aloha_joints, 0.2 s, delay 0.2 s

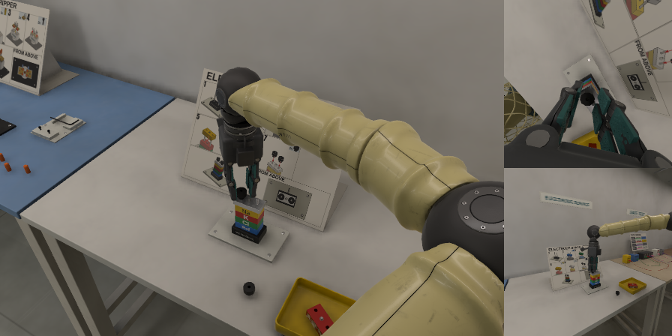R joints 114 24 71 97 111 79 21, 737 19 150, 0 0 -100, 72 -69 0, 29. Torso joints 580. Base. Camera 200 -351 744, 65 41 -64, 54 -84 1
[1.988, 0.427, 1.244, 1.696, 1.931, 1.385, 0.368, 0.26, 0.580, 0.000, 0.000, 0.000]

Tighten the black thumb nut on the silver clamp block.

[1.917, 0.445, 1.325, 1.698, 1.873, 1.439, -0.433, 0.26, 0.580, 0.000, 0.000, 0.000]
